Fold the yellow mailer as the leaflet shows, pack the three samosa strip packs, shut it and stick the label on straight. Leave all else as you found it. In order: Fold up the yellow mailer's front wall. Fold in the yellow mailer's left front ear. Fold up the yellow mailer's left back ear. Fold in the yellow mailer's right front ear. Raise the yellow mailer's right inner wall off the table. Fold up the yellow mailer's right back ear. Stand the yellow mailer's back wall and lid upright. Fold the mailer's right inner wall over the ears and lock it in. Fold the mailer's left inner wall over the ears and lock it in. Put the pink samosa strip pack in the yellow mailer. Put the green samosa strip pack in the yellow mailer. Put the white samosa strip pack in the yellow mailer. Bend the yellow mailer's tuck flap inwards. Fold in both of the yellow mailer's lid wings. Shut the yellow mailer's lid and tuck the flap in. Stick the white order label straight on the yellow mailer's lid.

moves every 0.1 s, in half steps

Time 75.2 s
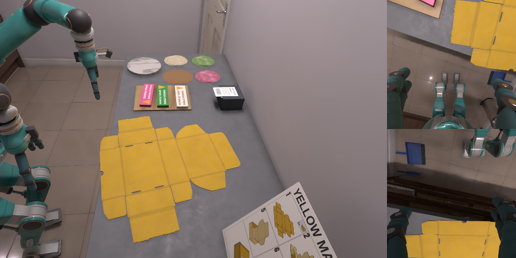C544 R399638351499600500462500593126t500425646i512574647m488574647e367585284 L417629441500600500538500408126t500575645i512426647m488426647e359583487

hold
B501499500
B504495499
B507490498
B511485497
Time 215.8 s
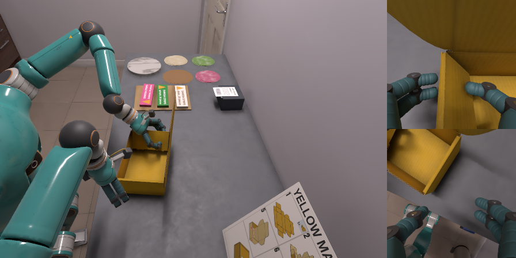C544 R457646342510599512555504416075t500453646i512546646m488545647e440598260 L484670412573568495494499400039t500529629i512473630m488473631e411594473

R522512597496550502500 L498506499498500513500
R526512606496556502500 L497504498499500512500
R528514610498560503500 L497504498501498513500
R527518607498558503500e542488624 L497506498501498513500
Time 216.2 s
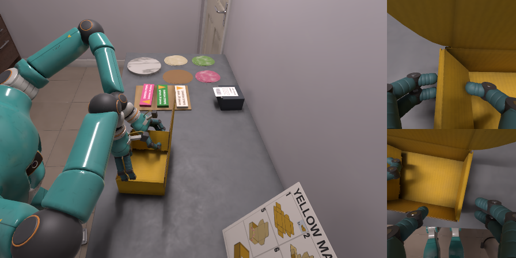C544 R463649366511599504515502401075t500453646i512546646m488545647e454594286 L483671412566575496495499400039t500528629i512473630m488473631e411592472

R519538580498542506500e529502594 L497506498499500512500
R509562552498526511500e523522559 L497506498498500513500t500499501
R505584525501514513500e522542529 L498506496500500514500
R502592508501504513500e518548505 L498504496501500513500
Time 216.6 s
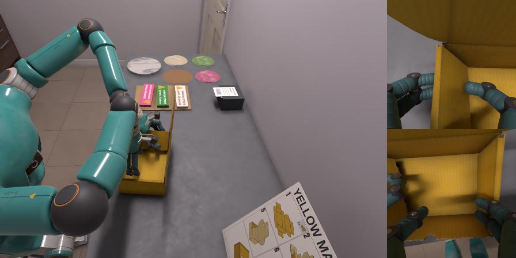C544 R464664375503600500497500400075t500453646i512546646m488545647e459598301 L482672411558581495495498400038t500528630i512473630m488473631e412590470

R498576499502500508500e513540502 L497504498499500512500
R498552499e508528498 L497504498499498512500
R498542499e506520499 L497506498499498512500
R501540498i500500501e504516501 L497504498501500510500
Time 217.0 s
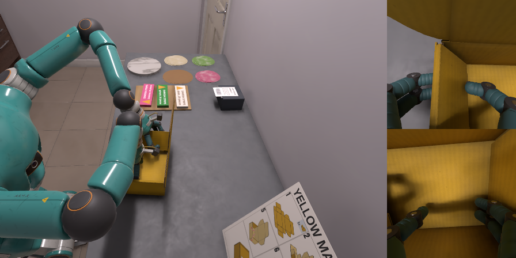C544 R464675376501600501497501400075t500453646i512545646m488545647e462605301 L482673410551586495496497400038t500528630i512473630m488473631e413589468

R501536498
R500528500 L501502498499500502500
R500524500 Lt500500499
hold
R499524497m500499501
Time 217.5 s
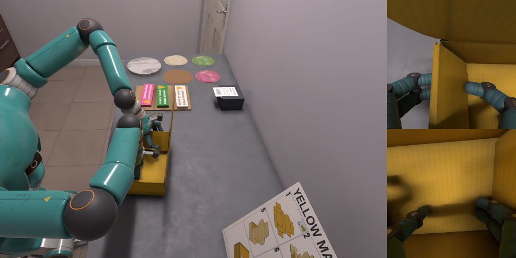C544 R464677376501600500497500400076t500454646i512547646m488547646e462606302 L481674410550587495496497400038t500528629i512473630m488473631e413589467

L502500501
Ri500498501 Lm500504500
Rm500498502 L502502501502500501500m500505500
Rt500499500 L499502502501498503500m500505500
L499502502499496504500t500494499i500504499m500503499
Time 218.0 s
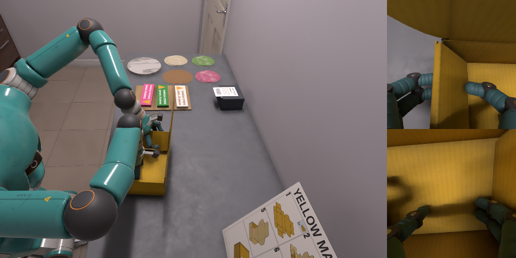C544 R464677376501600500497500400076t500453646i512546646m488546646e462607302 L481674411549587496497497400037t500528629i512473630m488475631e413589467

R499524497503500502500i500498501 L501502503499498504500t500489496i500509497m500507496
Rm500498502 L499504504t500485493i500512495m500511494
L501504506t500489495e498496499
L502502504t500492498i500509497m500510497
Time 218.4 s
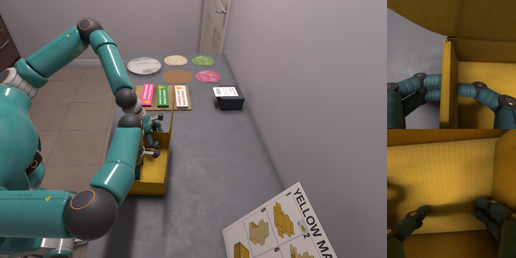C544 R464677375500600499497499400076t500453645i512546647m488546646e462607302 L481674412547588496498497400016t500515624i512482627m488482627e413589468

L502500501498502499500i500508499m500509498
L502500504t500495500i500508499m500509498
L502502504498502499500t500494499i500508498m500509497
L503502502t500493499i500508498m500509497
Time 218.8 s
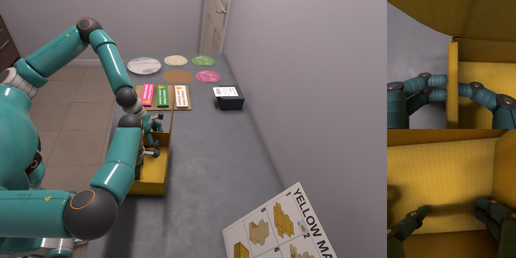C544 R464677375500600499497499400076t500453645i512546647m488546646e462607302 L481674413548588495497496400007t500512625i512487627m488487627e412590469

Ri500498500 L503502502500502500500t500493499i500508498m500509498
L503502502500502500500t500493498i500508498m500509498
Ri500498500m500498502 Lt500492497i500509497m500510497
Lt500491496i500509496m500510496
Lt500490496i500510496m500510496
Rt500501500 Lm500511495
hold
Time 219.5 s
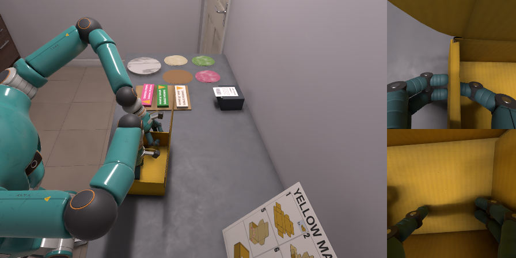C544 R464677375500600499497499400076t500453645i512546647m488546646e462607302 L481674414548587494496496400005t500511627i512489629m488489629e411589470

L506506499498502499500t500491496i500509496m500509496
L506504499500500493500t500494497i500507496m500507497
L507502500502498487500t500495498i500505497m500506498
L507498500502498479500t500497499m500505498
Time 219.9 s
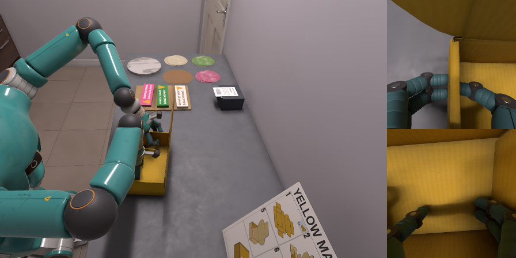C544 R464677375500600499497499400076t500453645i512546647m488546646e462607302 L481674414553585495496497400005t500511628i512489629m488489629e411590470

L507494500502496472500t500498500i500504498m500504499
L510490499501496469500i500503498
L510490499501496469500m500503499e502510504
R498524499 L510492499502496472500i500503499m500504499e507514500
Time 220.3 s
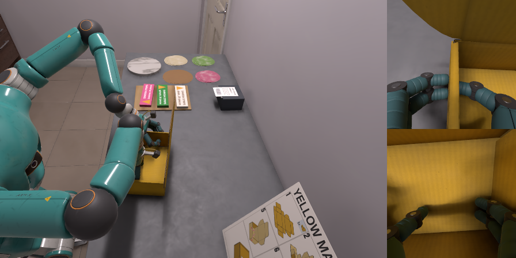C544 R464677375500600499497499400076t500453645i512546647m488546646e462607302 L482673414569572498498499400005t500512629i512490629m488490630e411592472

L510498499503496478500
L507510500502498487500m500503499
Ri500497501 L504522501i500502499
L504520501502498497500
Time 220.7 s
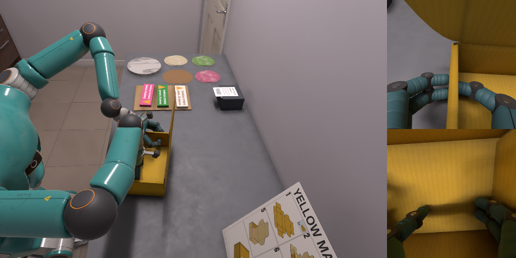C544 R464677375500600499497499400075t500454645i512545647m488546647e462607303 L483672413576565499499500400005t500512629i512490629m488490630e413595472

Rt500500501i500498500 L504514501504496498500i500502500
L504510501505494496500
L504508501506492494500
Ri500498500m500497501 L504516501
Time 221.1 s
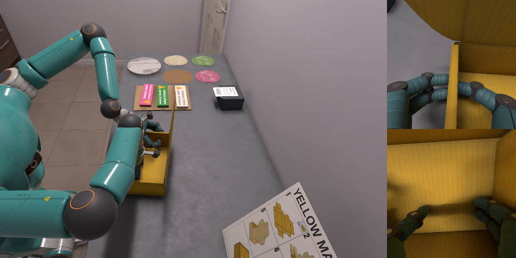C544 R464677376500600500497500400075t500454646i512545647m488546647e462607302 L483672414575566503502503400006t500513629i512490630m488490630e414594470

L504526501503496495500
L504534501
Ri500499500 L504538501
L504538501
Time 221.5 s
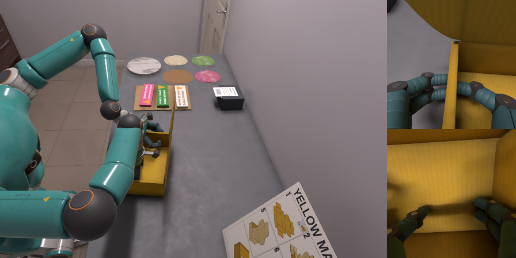C544 R464677375500600500497500400075t500454646i512544647m488546646e462607302 L483673413575566504503503400006t500512629i512490630m488490630e415595470

Rm500497502 L503536502
Ri500500501
Rt500499500i500500501
Lt500498499i500502499m500502499
Ri500501500 Lt500499500i500501500m500501500
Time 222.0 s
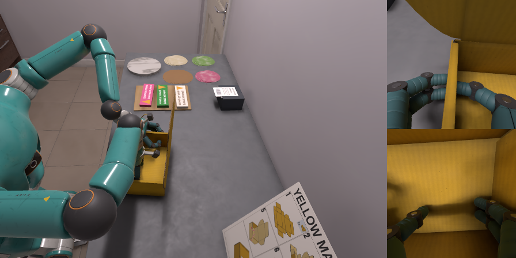C544 R464677375501600500497500400075t500454646i512544647m488546647e462607302 L483673413574567504503503400006t500512629i512489630m488489630e415595470

Rm500496502 Lt500501500i500499500m500499500
Rt500499500 Lt500502500i500498500m500498500
Rt500499500 Lt500504500i500497500m500497500
Rt500499499 Lt500505501i500496500m500496500
Ri500502500m500496501 Lt500512501i500488500m500488500
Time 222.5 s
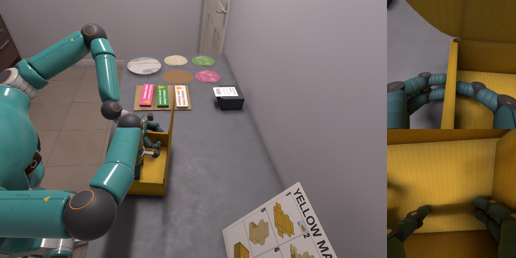C544 R464677375500600499497499400075t500454646i512544647m488546647e462607302 L483674413574567503502503400013t500516629i512486630m488486630e415595470

Lt500512500i500487500m500487500
R498524499504500501500 Lm500490500
Ri500503500 Lt500505500
Rm500496502
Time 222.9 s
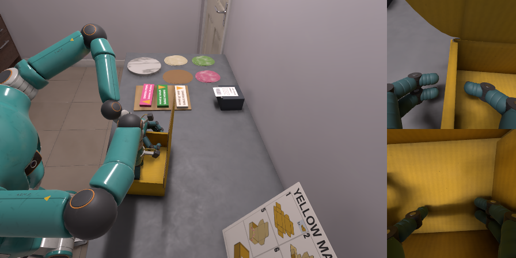C544 R464677375500600499498499400075t500453645i512544646m488546646e462607303 L483674413574567503502503400036t500527629i512474630m488474631e415595470

hold
Rt500500501i500503500
hold
hold
Ri500500501
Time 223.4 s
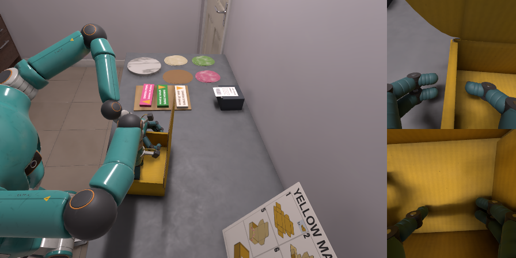C544 R464677375500600499498499400076t500453645i512547646m488546646e462607303 L483674413574567503502503400038t500528630i512473630m488473631e415595470

Ri500499500 L505530503
L507526504
Ri500498500 L507522504502498489500
L508512503499502490500e503512502
Ri500498500 L509502504497504491500e496508509
L511494505498504492500e493502510
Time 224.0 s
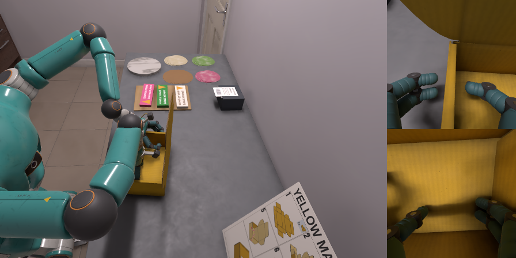C544 R464677375500600500498500400076t500453646i512546647m488546646e462607302 L483673413574567501500501400038t500528630i512473630m488473631e413595471

R500522500m500496502 L509488504497504493500
R501512498 L504482501
R501498498504500498500 L503482499
R502472497503500495500 L501490498
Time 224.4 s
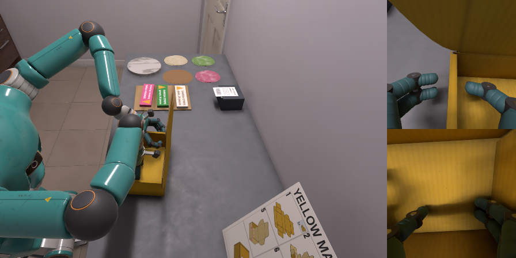C544 R464677375500600499498499400075t500453646i512545647m488544648e462607302 L484669414576565499498500400038t500528630i512473630m488473631e411593472

R504442498504498493500i500501500 L500498500
R502414497502498489500m500502499
R503402492501498484500e479444488
R498412477501490484500m500503499e476448472
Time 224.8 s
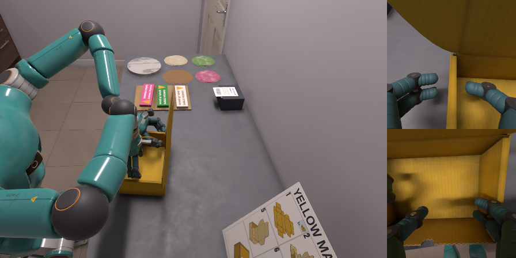C544 R465663375506600501499501400074t500453646i512545647m488543648e459598299 L484669414577564499498500400038t500528630i512473630m488473631e411593472

R494428455501478488500m500502499
R488454427502460494500
R486474406502446497500
R482484397503442499500
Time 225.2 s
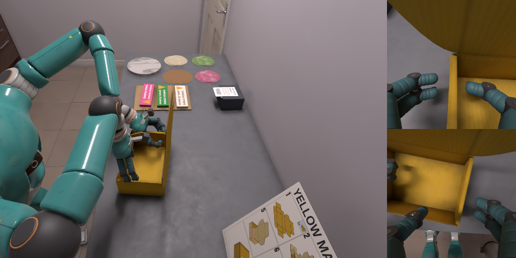C544 R463649360514599507527502404076t500453646i512546647m488545647e452595281 L484669414577564499498500400038t500528630i512473630m488473631e411593472

R481484396503440499500
R484486405501444498500
R487488419500452500500
R490492443500466500500
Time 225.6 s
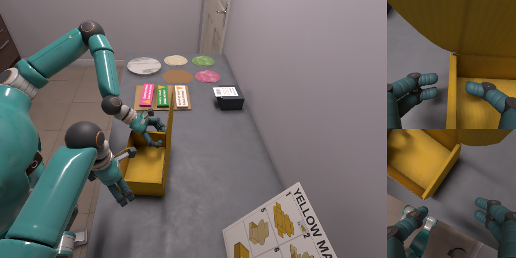C544 R459645339511598514564504423076t500453646i512546647m488545647e439599258 L484669413577564498498500400038t500528630i512473630m488473631e411593472

R493496464500480500500
R497498486499490502500
R499500497
R502500501500500500500
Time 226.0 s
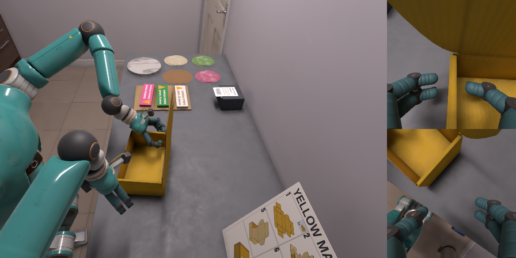C544 R458644334509598515571504430076t500453646i512546647m488545647e435600254 L484669414577564499498500400038t500528630i512473630m488473631e411593472

hold
L500498500t500503500i500497500m500497500
R500502500 L497494501501500506500
L493486503501500513500
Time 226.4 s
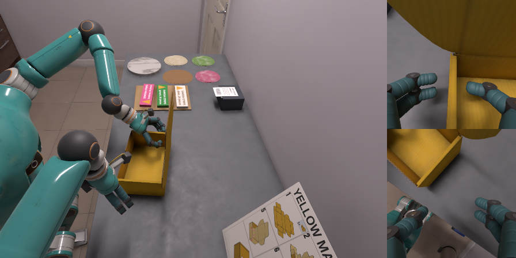C544 R458644334510598516571504430076t500453646i512546647m488545647e434600254 L484669414576565499498500400041t500530630i512472630m488472631e411592472

L486472503501500524500
L477458502500502536500e473466504
L472452496497502544500e479488513
R500500500 L468456493494504552500e489494505
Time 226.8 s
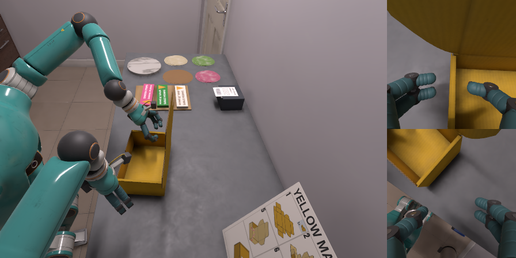C544 R458645334510598516571504430076t500453646i512546647m488545647e434600254 L479661414557582498498499400044t500531630i512470630m488470631e406586473

Re497494501 L469470477489506553500
L476486460483506551500
L481498456482506548500
L485502461484506542500
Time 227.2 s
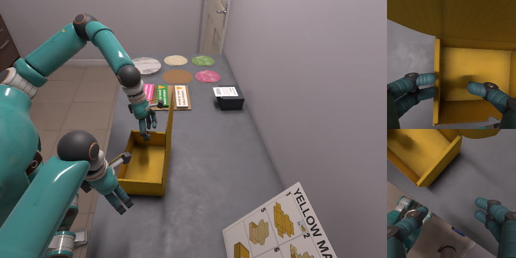C544 R458644334510598516571504430076t500453646i512546647m488545647e434600254 L473657408527596488496488401044t500531630i512470630m488470631e410588470

L490502472487504530500
L494502484491502518500
L496502492
hold
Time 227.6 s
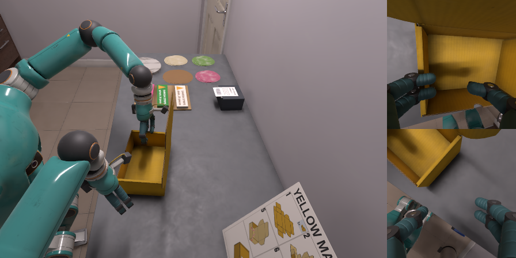C544 R458645334510598516571504430076t500453646i512546647m488545647e434600254 L471657402507597479497479402044t500531630i512470630m488470631e414591467

hold
hold
L496512499502500501500
L493526500
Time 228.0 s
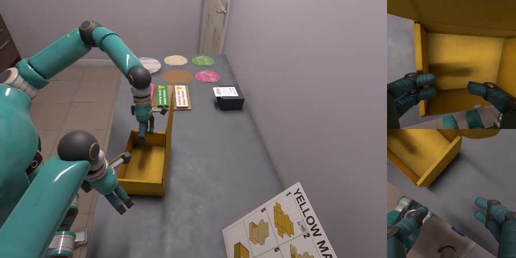C544 R458644334510598516571504430076t500453646i512546647m488545647e434600254 L470659402506598479497480402044t500531630i512470630m488470631e414591467

L496530499
L498524499
L498520499
hold
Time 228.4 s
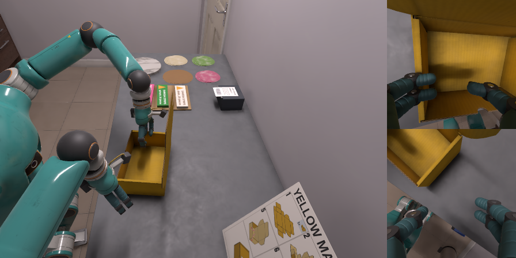C544 R458644334510598516571504430076t500453646i512546647m488545647e434600254 L470661402507598481496481402043t500531630i512471630m488472628e415592467

Lm500498503
Li500499501m500497504
L500516500
L500504500m500497504
L500488500i500499501m500496504
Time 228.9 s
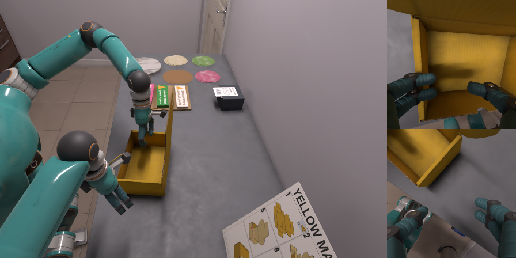C544 R458645334510598516571504430076t500453646i512546647m488545647e434600254 L470661402507598481496481402044t500531630i512470631m488471630e415592467

L499464502496502499500m500497504
L497442512497508498500m500499501e480478508
L489448545502530494500i500501500m500502499
L480464580508552488500m500502498
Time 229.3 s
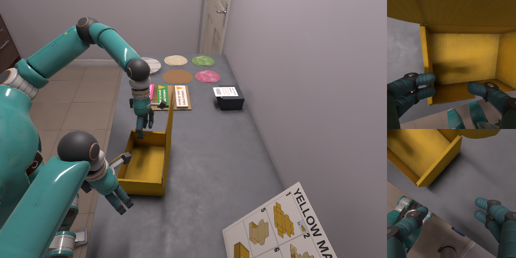C544 R458645334510598516571504430076t500453646i512546647m488545647e434600254 L469651406506598480486481403046t500531630i512469631m488468633e411589470

L475474599510564485500m500502498
L474476600509566487500e443508560
L478478591508560488500m500500499e448506549
L482482574508552488500
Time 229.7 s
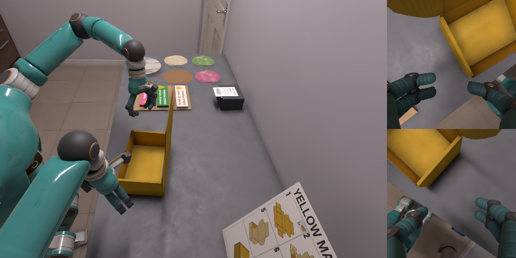C544 R458644334510598516571504430076t500453646i512546647m488545647e434600254 L463646428508598483441491419044t500531630i512470631m488470631e399591483

L487488552507536493500
L492492531505522496500
L497498512
L499500504500504500500
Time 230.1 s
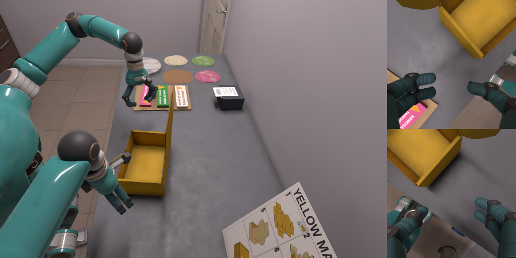C544 R458645334510598516571504430076t500453646i512546647m488545647e434600254 L461644436509598485427497432044t500531630i512470631m488470630e394592487

hold
hold
hold
B499503497
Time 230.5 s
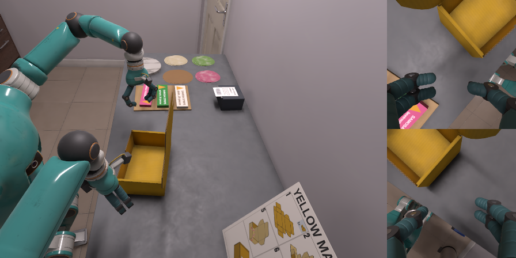C544 R458645334510598516571504430076t500453646i512546647m488545647e434600254 L461644436509598485426496433044t500531630i512470631m488470630e394592487

B498508491
B496514485
B494519480
B493524475
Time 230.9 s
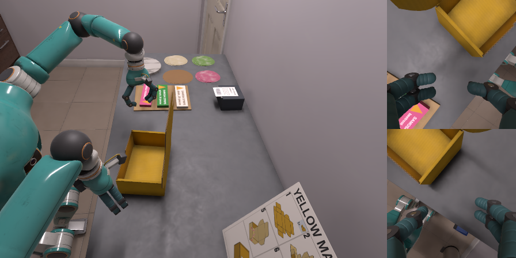C544 R454645334510598515568504427076t500453646i512546647m488545647e427600255 L461644436508598485424496436044t500531630i512470631m488470630e396592490

B493528470
B492531467
B491534464
B491535463
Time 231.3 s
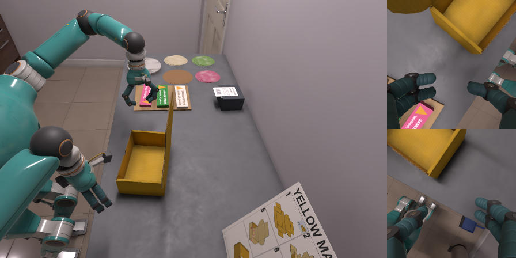C544 R444645336512598514560504420076t500453646i512546647m488545647e409600260 L461644436507598484418496443044t500531630i512470631m488470630e402592496

B491535462
B491535463
B491534464
B491531467
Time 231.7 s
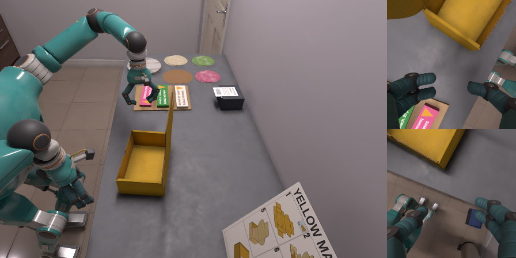C544 R433645339513598513551504414076t500453646i512546647m488545647e389600268 L461644437505598483412496453044t500531630i512470631m488470630e410592503

B492528470
B494524474
B495519479
B496514484
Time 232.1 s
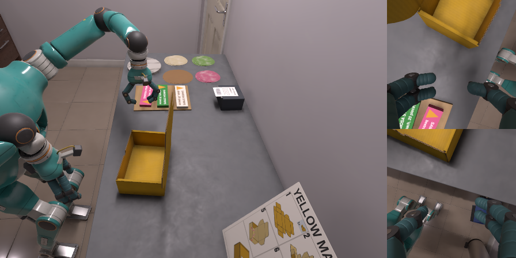C544 R425644342514598512544504410076t500453646i512546647m488545647e376600274 L462644437503598483408496461044t500531630i512470631m488470630e416592507

B497509490
hold
hold
hold
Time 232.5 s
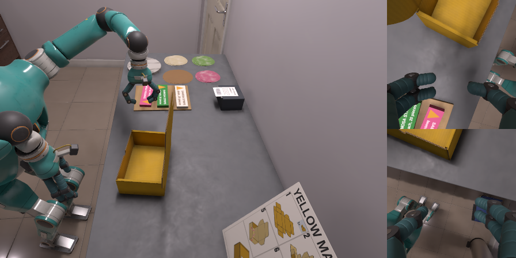C544 R424644342515598511542504409076t500453646i512546647m488545647e373600276 L462644437503598483407496462044t500531630i512470631m488470630e417592508

hold
hold
hold
Lt500505506i500495505m500495506
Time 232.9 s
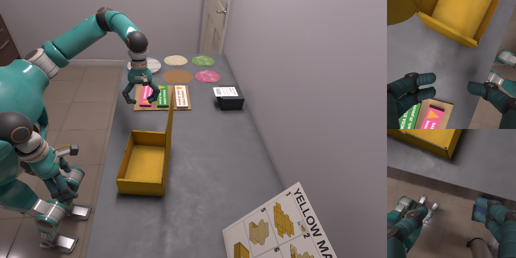C544 R424644342515598511542504409076t500453646i512546647m488545647e373600276 L462644437503598483407496462044t500531630i512470631m488470630e417592508

Lt500513512i500481513m500481514
Lt500533516i500466516m500466516
Lt500533511i500463510m500464510
Lt500529503
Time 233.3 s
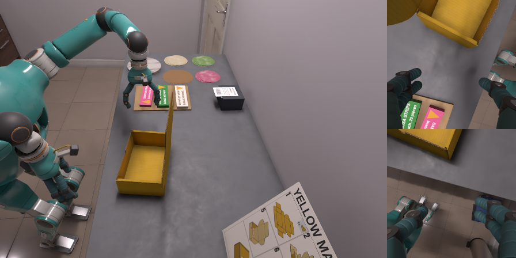C544 R424645342515598511542504409076t500453646i512546647m488545647e373600276 L462644437503598483407496462106t500560647i512437648m488437647e417592508

Li500489499m500489499
hold
hold
L499502516502502501500t500496500i500504500m500504500
